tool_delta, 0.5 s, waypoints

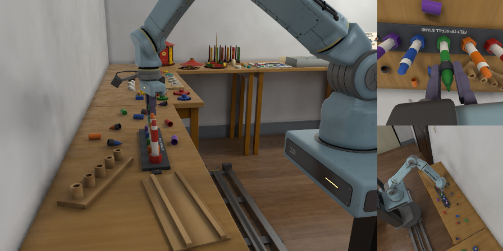R -112 243 916, -1 100 0, 43 0 -90, 20. Base. Camera 361, 0 30 95, 100 0 0

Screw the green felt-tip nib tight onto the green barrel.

R510507504499501627480 B500500500
